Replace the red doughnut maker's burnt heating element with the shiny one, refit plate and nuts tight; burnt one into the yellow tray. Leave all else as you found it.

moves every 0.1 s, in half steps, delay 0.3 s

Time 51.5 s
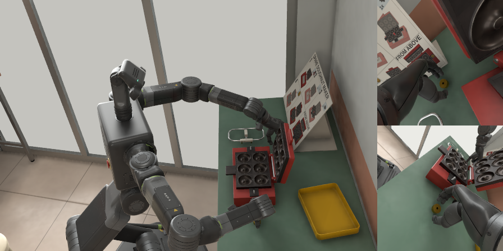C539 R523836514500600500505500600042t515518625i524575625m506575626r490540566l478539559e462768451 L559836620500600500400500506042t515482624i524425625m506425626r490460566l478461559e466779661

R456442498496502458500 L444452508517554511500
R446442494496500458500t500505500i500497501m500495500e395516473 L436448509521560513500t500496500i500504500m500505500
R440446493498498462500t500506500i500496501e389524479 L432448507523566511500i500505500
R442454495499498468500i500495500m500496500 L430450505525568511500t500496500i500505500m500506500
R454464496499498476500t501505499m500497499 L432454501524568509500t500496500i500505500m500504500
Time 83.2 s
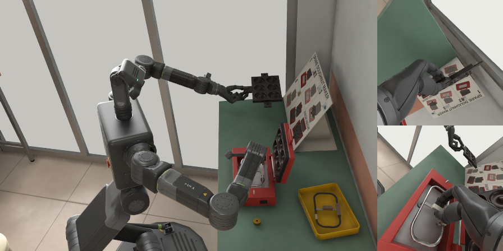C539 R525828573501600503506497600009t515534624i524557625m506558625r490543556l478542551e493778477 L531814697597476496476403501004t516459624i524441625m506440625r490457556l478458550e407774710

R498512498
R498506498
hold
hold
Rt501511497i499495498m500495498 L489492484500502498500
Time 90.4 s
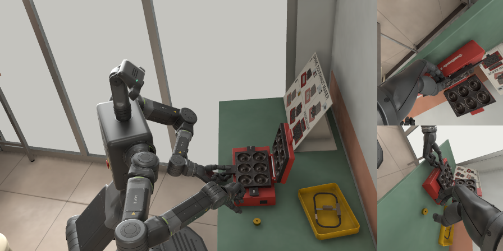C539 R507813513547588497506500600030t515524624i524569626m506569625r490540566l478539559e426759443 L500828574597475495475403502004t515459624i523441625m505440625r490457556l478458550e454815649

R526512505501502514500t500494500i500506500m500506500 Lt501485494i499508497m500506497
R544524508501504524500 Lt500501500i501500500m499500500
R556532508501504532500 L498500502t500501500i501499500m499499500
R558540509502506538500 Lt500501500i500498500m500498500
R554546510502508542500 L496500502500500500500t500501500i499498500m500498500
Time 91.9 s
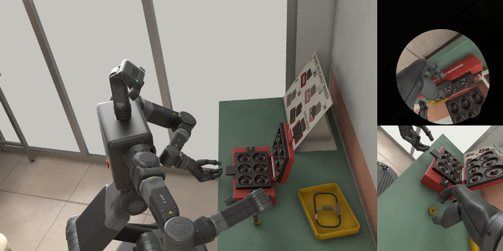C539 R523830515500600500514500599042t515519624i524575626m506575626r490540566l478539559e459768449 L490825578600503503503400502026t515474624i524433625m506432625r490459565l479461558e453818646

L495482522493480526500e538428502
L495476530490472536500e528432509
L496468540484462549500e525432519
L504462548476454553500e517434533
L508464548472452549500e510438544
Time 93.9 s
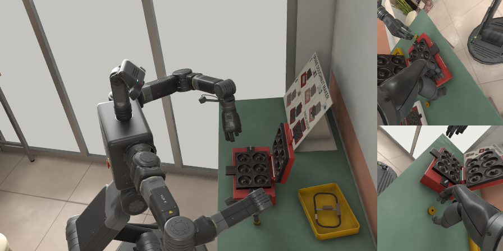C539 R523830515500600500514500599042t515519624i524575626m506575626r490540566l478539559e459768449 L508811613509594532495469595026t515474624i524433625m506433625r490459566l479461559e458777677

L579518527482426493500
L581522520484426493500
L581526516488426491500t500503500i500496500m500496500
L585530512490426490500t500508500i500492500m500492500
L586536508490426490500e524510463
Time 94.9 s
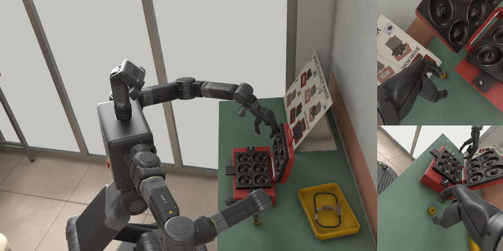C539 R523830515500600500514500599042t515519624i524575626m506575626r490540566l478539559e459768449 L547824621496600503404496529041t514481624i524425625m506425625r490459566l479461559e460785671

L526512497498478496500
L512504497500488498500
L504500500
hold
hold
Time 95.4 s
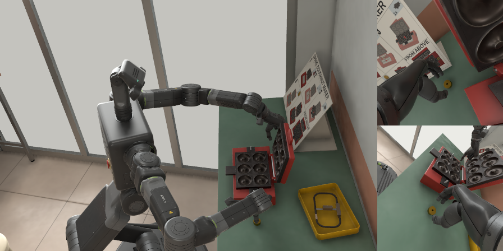C539 R523830515500600500514500599042t515519624i524575626m506575626r490540566l478539559e459768449 L558830620499600499400499498042t514482624i524425625m506425625r490459566l479461559e465787660

hold
hold
hold
R496496500 L496496500
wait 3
R498516500t500503500i500497500m500497500 L498516500500500498500t501497500i500502500m500502500
R498532500t500507499i499496499m500497499 L498532502t501496500i500501500m500501500
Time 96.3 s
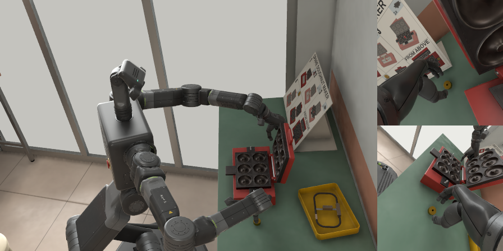C539 R523830515500600500514500599042t515519624i524575626m506575626r490540566l478539559e459768449 L559830620499600500400499497042t514482624i524425625m506425625r490459566l479461559e465787659

R498540502t500502500i500498500m500498500 L496540502t501489499i499504500m500503500r500500498l500500499
R498532502t500505499i500497499m500497499 L498532502t500497500i500504500m500503500r500501500l501500500
R496528502t500500501i500498500m500498500 L498526500t500494500i500508500m500508500
R496522500t500506500i500493500m500493500 L498524500t500493501i500511501m500511501r500500501l500500501
R498512502t500509500i500490500m500490500 Lt500499500i500502500m500502500
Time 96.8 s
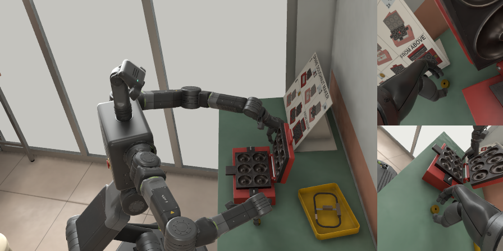C539 R523836515500600500514500599035t515523624i524572625m506572625r490540566l478539559e459769450 L559836620500600500400500497032t515474624i523428625m506427625r490459565l479461559e465789658

R498504502t500508498i500497499m500497499r500500499 Lt500493498i500501499m500502499r500499499l500500499
Rt501513496i499496498m500495497r500500497l501501498 L496500502t501485495i499504498m500505497r500500497l501500497
Rt501517494i499495498m499494497 Lt502480494i499508498m500508497
Ri499493498m499492497r500500497l501501497 Lt502482494i499508497r500500497l501500497
Rt501515496i499492498m500491497r500500497 Lt501482494i498510497m499511496r500500497
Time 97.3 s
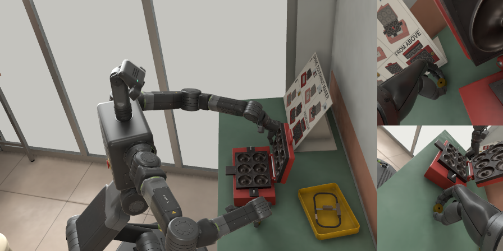C539 R523840515500600500514500599022t516529624i524565625m507566625r490540565l479539559e460770450 L559840620500600500400500497021t515470624i524434625m506433625r490460565l479461558e464792658

Rm500491497r500500497l500500498 Li498510497r500500497l500500498
R498486500r500500497l500500498 L498488500r500500497l500500498
R498468500 L498470500r500500497l500500498
R498450506r500501497l500501498 L496452498500496498500e506474506
R499440516 L488444497500488500500r500499498l500499498
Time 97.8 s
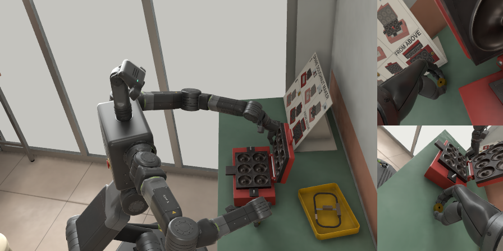C539 R522840515500600500514500599020t516530624i524565625m506566624r490540560l479540555e460770450 L558840620500600500400500497019t516469624i523435625m506434625r490460560l479461555e464792658

R497436530 L477444487500478500500
R500438544t500516495r499501499l500501498 L467446481500466500500
R500444556 L457448474500458500500r499499499l500499499
R501448564 L449448472500454500500
R499452568500502500500r500501499 L441452469500454500500
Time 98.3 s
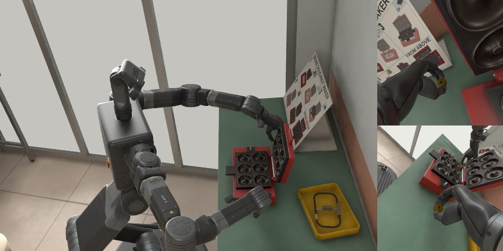C539 R523828518500600500514500599020t516530624i524565625m506566624r490541557l478541553e460768450 L556829618500600500401500487019t516469624i523435625m505434625r490459558l479460552e465787659

R499458572500504500500 L434456467500454500500r500499499l500499499
R499470568500506500500 L432462467500454502500e511486475
R499484558500508500500r500501500e531498519 L431468469500454502500e513484473
R498500538500510500500t501517495 L429476469500456502500e513476475
R497510518t501517494m500491497 L431486471500458502500e511470479
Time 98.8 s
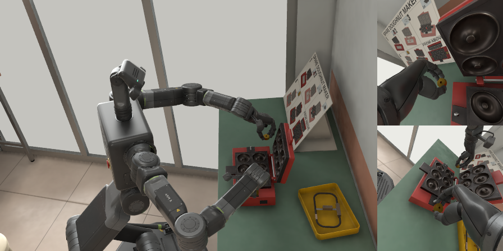C539 R523817534500600500516500599020t515530624i524565625m506566624r490542556l478542551e467770454 L543818611501600500413501451019t516469624i523435625m505434625r490458556l478458551e466784657

R496512506t501519494i498491498m500490497 L441496477500464502500e511470479
L461508484500470502500e507482480
L478516491500480502500e505492484
L490518498e504494492
L496514502e502492498
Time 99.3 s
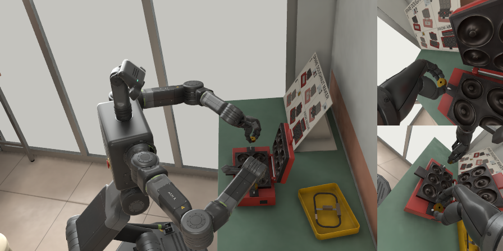C539 R523818540499600500521500598020t515531624i524565625m506566625r490543556l478542551e472770457 L528815605501600500434500425019t516469624i523435625m505434625r490458556l478458551e469779653

L498506502e502488500
Le502484500
hold
Le502486500
Lt500482494r500499500
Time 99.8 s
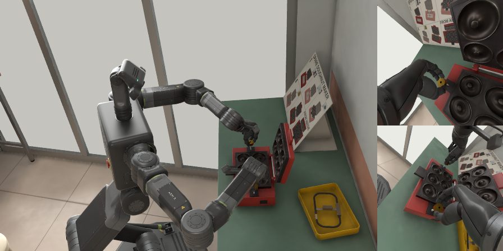C539 R523818540500600500521500598020t515531624i523565625m506566625r490543556l478542551e472770457 L527818604500600500439500421019t516469624i523435625m505434625r490458556l478458551e470776651

hold
hold
R496502502500500498500 L498502502
R496506502 L500506502e502492496
R496510502 L500510502e502488496
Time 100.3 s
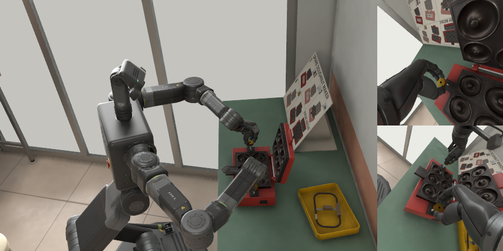C539 R523818540500600500521500598020t515531624i523565625m506566625r490543556l478542551e472770457 L527818604500600500439500421019t515469624i523435625m505434625r490457556l478458551e470774652

R496510500 L500510500e502486496
R496512500 L498512500e502490498
R498510502 L498512502e502490498
R498506502500494500500 L498512504e500492500
R498502502500488500500 L496510504e500492500
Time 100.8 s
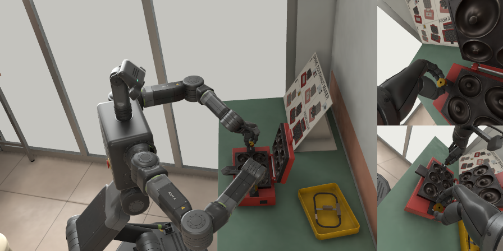C539 R523821540500600500521500598020t515531624i523565625m506566625r490543556l478542551e472770456 L527821604500600500439500421019t515469624i523435625m505434625r490457556l478458551e470773652

R498502502500478500500 L496508504e500496500
R500504502500470500500 Le500498500
R498502504500464500500
R498502504500464500500
R498500504500472498500
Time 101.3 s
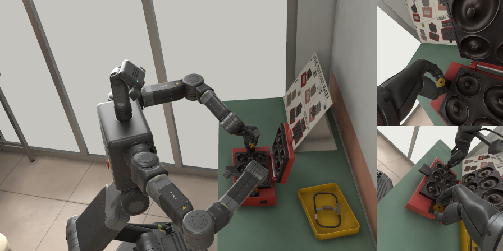C539 R523823540500600500511500599020t515531624i523565625m506566625r490543556l478542551e473771457 L527823604500600500439500421019t515470624i523436625m505435624r490457556l478458551e470771652

R498500502500480500500
R498500502t498519494i499491497m500491496
R498500502498496500500
hold
hold
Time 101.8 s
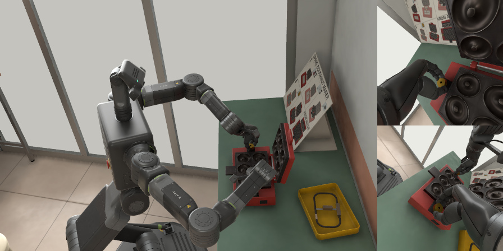C539 R523823540500600501487499599020t517530624i523565625m506565625r490543556l478542551e477772460 L527823604500600500439500421019t515470624i523436625m506435624r490457556l478458551e470771652

R498498502500528500500 L496500506500528500500
R498498502500556500500 L496498506500556500500
R498498502500578500500 L496498506500578500500e477488567
R498498502500586498500 L498498504500584500500t498480493i499508498m501508497
R500498500500590498500 L498498504502590500500
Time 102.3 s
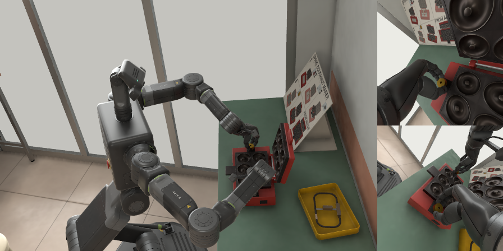C539 R523823540500600500497500600020t516530624i523564625m506564624r490543556l478542551e477772460 L527823604500600500431500428019t516470624i523436625m505435624r490457556l478458551e470771653

R500498500502588498500 L498498504500590500500e465498568
R500498500502588500500 L498500504500590500500
R500498500500590500500 L500500504500590498500e468494553
R500498500500590500500 L500500504500590498500e472488545
R500498500500588500500 L500498504500588498500
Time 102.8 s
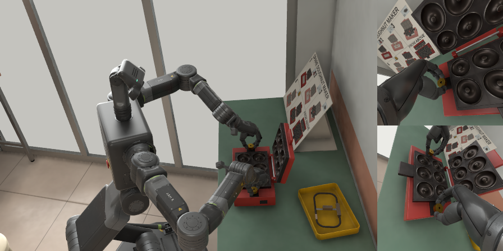C539 R523823540500600500563500578020t514530624i524564625m507565625r490543556l478542551e469770455 L527823604499600500401499490020t515470624i524436625m507434624r490457556l478458551e463769669

R502498500500588500500 L500498504500586500500
R500498500500588500500 L500498504498586500500
R500498500500586498500t502519494i499492498 L500498504498586500500
R500498498498586500500 L500500502498586498500
R500498498498584500500 L502498500500586498500e518550465
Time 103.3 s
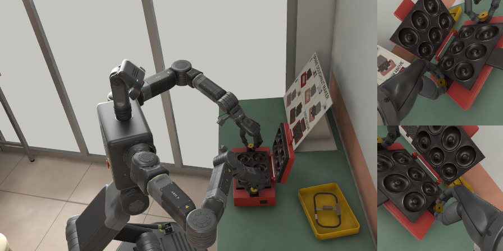C539 R523823541500600500599500516020t513530624i524564625m507565625r490543556l478542551e475773459 L526823604500600501419499559019t515470624i524436625m507434625r490457556l478458551e457768679

R500498498498584500500e557518568 L500498500500586500500
R498498498500580500500e551496566 L500498500500582500500
R498500498500580502500e549456562 L500498500500580500500t500481494
R498498498498578502500e547426562 L500498498500580498500
R498496498498564500500t501510497i499496499m500495498e534430551 L498498498498564500500t500490498i499504499m500505499
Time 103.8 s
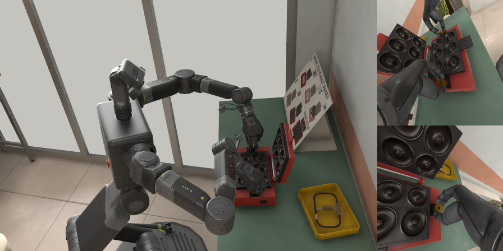C539 R523823541501600500585500448020t514530624i524564625m507565625r490543556l478542551e490778474 L527823605500600500476500597020t515469624i524436625m507434625r490457556l478458551e460777673

R498496498498538500500t500499500i500499500m500499500 L498498498498540500500t499500500i500501500m500501500
R496496498500498502500i500501500m500501500e500474502 L498496498500500500500t500501500i500499500m500499500
R496496498500458502500t500499500i500502500m500502500e485478475 L498496498502460498500i500498500m500498500
R496494500500426500500i500503500m500503500 L496494500500428500500t499501500i500497500m500497500
R496494500500408500500t500499500i500503500m500503500 L496494502500408500500t499501499i500497500m500497500e459490580
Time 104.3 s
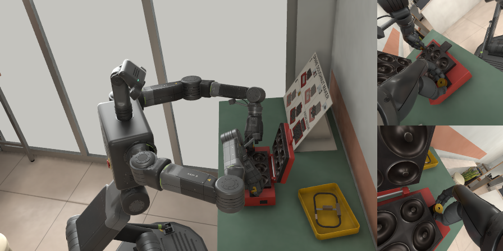C539 R524823541501600500553499415023t514527624i524564625m507566625r490543556l478542551e499766486 L527823604500600500523500597023t515472624i524435625m507434625r490457556l478458551e467777660

R496494502500398500500t500498500i500503500 L496492500498400500500t500502499
R496494500500402500500t500498499 L498494500498404498500t500503500r500500501l500500501
R496496500500406500500t500498500i500502500m500501500r500499502l500499501 L498498500498410498500i500499500r500503503l500502504e478460537
R498498502500410500500r500497503l501498503 L498498500498414500500i500499500m500499500r500502506l501503504e487464521
R498498502502410500500i500502500m500501500r500497504l501498506 L496498500498412500500t501501500i500499500r500500504l500501503e496484506
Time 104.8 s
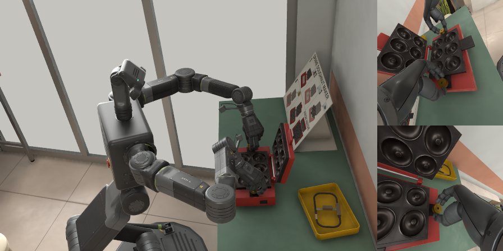C539 R523823540500600500592500462029t514525624i524568625m507569625r490543556l478542551e491763474 L527823604500600501461499592028t514474624i524431625m507430625r490457556l478458551e460775674

R498498502502408500500r500499506l500500504 L496498500498408500500i500499500r500500503l500500502
R498496502502406498500t501500500m500501501l500499502 L498496502500408500500r500500502
R498494502502408498500r500500502l500500502 L500496502500410500500r500500502l501500502
R498494502502412498500i499500500r500500502 L500498502500414500500r500500502
R500494502502414498500r500500502 L500498500500414500500r500500502l500500502
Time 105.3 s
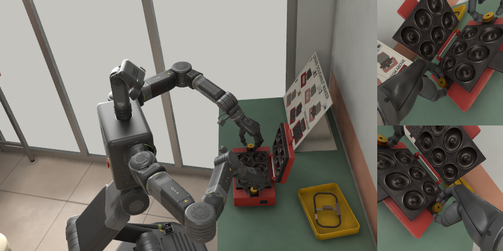C539 R523823540499600499591501542033t514523624i524571625m507570625r490540563l478540556e473765457 L526823604500600500406500534032t515477624i524430625m507429625r490459562l478460556e458769678

R500496502502416498500r500500502l500500501 L498498500500414500500r500500502l500500502
R500496502502416500500e514492509 L498498502502414500500e535498432
R498496502502414500500t500501500i500501501m500499500l501499501 L498498502502414500500r500501501l501501502
R498498502502416500500t500506500i500495501m500494500l501499501 L498498502502416502500t500495500i500506500m499505500
R496502502500422500500t500505500i500489500 L496502500500422502500t500490500i500510500m499510500
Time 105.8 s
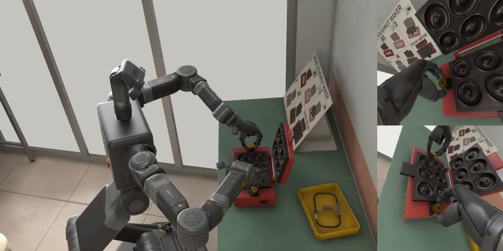C539 R523823540500600499547501588033t515523624i523571625m507571626r490540566l478540558e469766455 L527823604500600499404500471032t515477624i524430625m507429625r490459565l478460558e463770669

R496502502500440500500t500505500i500493500m500494500 L496504500500440502500t500495500i499502500m500502500l500500499
R498502502500468500500t499500500m500499500 L496504502500468500500t501489497i499503498m500503498r500500497l500500498
R498502502500506500500t500509498i499496498m499496498r500500499l500500499 L496502502500506500500t503481494i498506498m500506497l501500497e500494500
R498500500500542500500t501516495i499492497m499493496r500500497l500500497 L498500502502542500500i499508498r500500497e490486534
R496498500500568498500t502517495l501500497 L498498504502568500500t503481494i499510497m500509497r500500497l501499497
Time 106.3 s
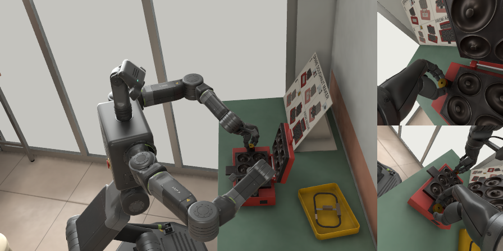C539 R523823540500600500489500599023t515527625i524565626m507565626r490540566l479539559e477765460 L527823604500600499437500422023t514472625i524435625m506434625r490460566l479461559e469772654

R498498500500580498500t502514496m500494498r500500497 L498500502500580500500t502481494i499510497r500500497
R498498502500582500500t503514496i499492498m500493498r500500497l501501498 L498500502500584500500r500500497l500500498
R498498502500584500500t503517495i498490497m500491497l500500498 L498500502500584500500r500500497l500500498e469494565
R498498502500584500500t503519494i498489497m500490497r500500497l500500498 L498500502500584500500
R498498500500584500500t503518494i498491497m500492497l500500498 L498498502500584500500t501481494m499507498r500499498l500499498
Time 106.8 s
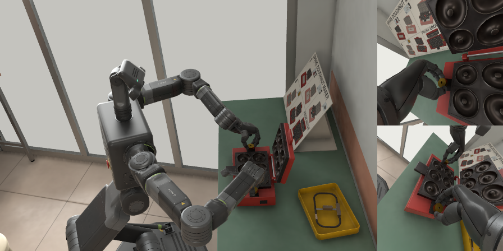C539 R523824540500600500531500595020t514530624i524564625m506565625r490540562l479539556e472765457 L527823604500600500411500455020t516471624i524436625m506436624r490460561l479460555e467770661

R498498500500584500500t503520494i498490497m500491497r500501497l500501498 L498500500500586500500e472492545
R498498502500586498500m499490496l500501498 L498500500500586500500
R498498502500588498500t503519494i498489497 L498500502500588500500t500481494r499499499l500499499e481492527
R498498502500590498500r499501499l500501499 L498500502498588500500
R500498500500588500500e564492551 L498500502498588500500
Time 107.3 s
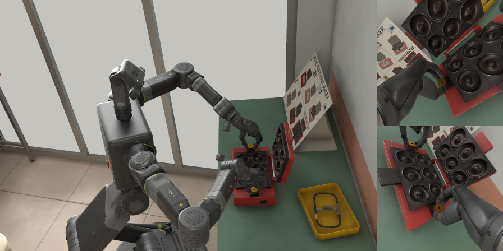C539 R523824540500600500588500547020t515530624i524564625m506565625r490540558l479540552e472766456 L527823604500600501405500530019t516470624i524436625m505436624r491459558l479460552e458768677

R500498500500586500500 L498500502498586500500r500499499
R498498500500588500500m500491496r500501499l500501499 L498498500500588500500
R498498500500596500500t501518494i499490497m500493497e572496581 L498500500500594500500e524556455
R498498500500602500500t501520493i498489496m500492497r500501499 L498500500500604500500
R498498500498598500500t501518494i498490497m500493497r500501499e558478584 L498500500500602500500
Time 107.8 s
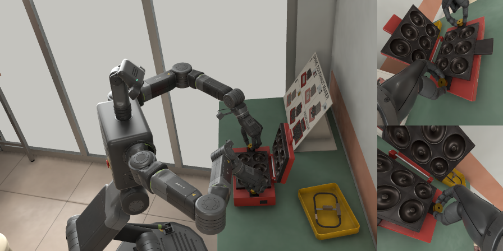C539 R523824540500600500599500483019t516529624i524564626m506564625r490541557l478541551e483765465 L527823604500600500442500582019t515470624i524436625m505436624r490458556l478459551e457771678

R498498500498590502500t501519494m500492497e545460576 L496500500500592500500t500482494r500499499
R498496500498566500500t501509498i500495499m500496499e528452555 L496498498500566500500t500491498i499504499m500503499r500499500
R498496500500534500500t501500500i501500500m499500500r500499500 L496498500500534500500t500500499i500499500m500499500r500501500
R496494500500494500500t500499500i500501500m500501500e498474502 L496496500502494500500t500501500r500501500
R496496500500454500500t501499500i500502500m500502500e483474473 L496496500502454500500t499501500i500499500m500498500
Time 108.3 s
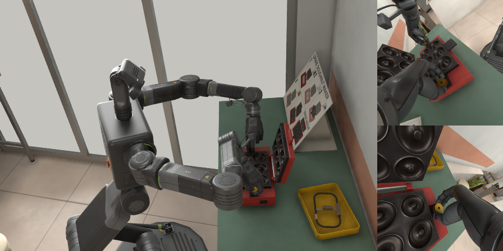C539 R523824541500600500558500419020t515529624i523564625m506564625r490543556l478542551e498761484 L527824605500600499517501599019t515470624i524436625m505436624r490457556l478459551e465778664

R498492500500424500500t500499500i500503500 L496494502502424500500t500501500i500498500m500498500
R498492500500406500500t500498500i500503500m500503500 L496492502500408500500t500502500i500496500m500497500e459486580
R496496500500402500500t499496500i500505500m500504500r500498502l500500503 L496498500498402500500m500497500e465478574
R498496500500402498500r500499506l500499503 L498496500498404498500t500502500i500499500r500500501
R500494502500408498500m501503500r500499505l501498506 L498492500498410498500t500502500i500499500r500501504l500501504
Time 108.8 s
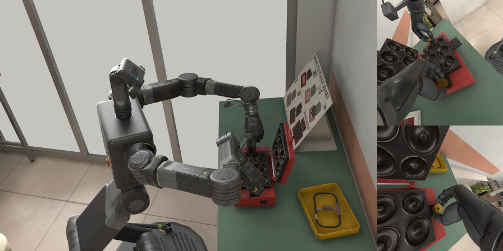C539 R523823540500600500576500435026t516526625i524567626m506566625r490542556l478542551e496754483 L527823604500600501491499600025t515473624i524433625m505433625r490458556l478459551e463777666

R498496502500412500500l500499503 L496496500498414500500t500502500m501499500l500501503e489472519
R498496502500412500500r500501504l501498503 L498498500498412500500r500501506l501503504e496492506
R498498502502408500500l501499503 L498500502498408500500l501501504
R498498500502408498500r500501503 L500496500498408500500r500500504l500500504
R498496500502412498500t500501500r500500502l500500502 L500496500500412500500m500499500r500500502
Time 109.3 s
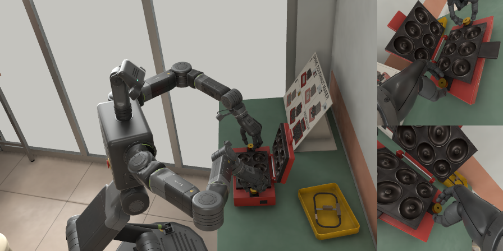C539 R523823540499600499600501507034t515522625i524571626m507571625r490540562l478540556e482759464 L527823604500600500425500566031t515476624i524430625m506430625r490459560l478460554e457770679

R500496500502414500500 L498498500500412500500r500500502l500500502
R500496502502416500500r500499501 L498498502502414500500
R500496502502418500500e502494502 L498498502500416500500e533496440
R500496502502418498500 L498498502500418500500
R500496502502418498500 L498498502500418500500
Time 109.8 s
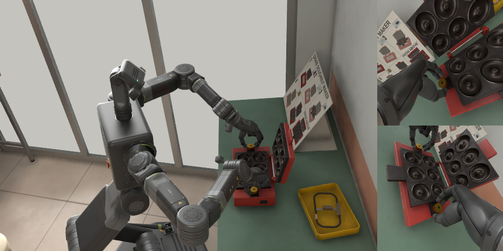C539 R523823540499600499568501573033t515523625i524571626m507571625r490541566l479539559e470763455 L527823604500600499400500497032t515477624i524430625m506429625r490460565l478461559e460770674

R498498502500420500500t500505500i499494500m500494500e533508523 L498500500502420502500t500495500i500504500m500505500e518506455
R496502502500424500500i499489500m500489500 L498502500502424502500t500490500i500510500m500510500
R496502502500440500500t500505500i500494500m500495500 L496504500502440502500t500497500i500501500m500501500
Rt500505500i500499500m499500500 Lt501492498i499501499m500501499r500500498l500500498
R498500500500490500500t500508498i499496499m500497499r500500499 L496500502500490500500t503484495i499504498m499504497r500500497l501500497
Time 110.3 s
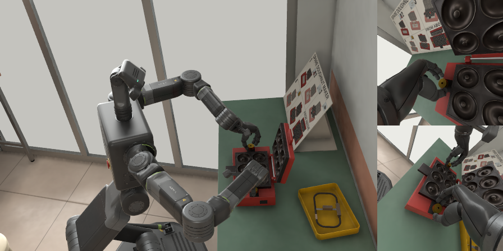C539 R523823540500600500508500600027t515526625i524568626m507568625r490540566l479539560e474762458 L527823604501600499423500436027t515474624i524432625m506432625r490460566l479461560e467771660

Rt501515495i499491497m500492497r500500497l501500497 Lt503481494i499507498m499507497
Rt502521493i498487496m500488495 Li499507498r500500497l501499497
R498498502500504500500r500500497 L498498504500504502500t502482494i499509498m500508498r500500497
R496498500500526500500t501518495i498490497m499490497r500500497l501500497 L498498504500526502500r500500497l500500498
R496500500500552500500t501515496i499492498m499492498r500500497 L498500504500552500500m500507498r500500497l500500498
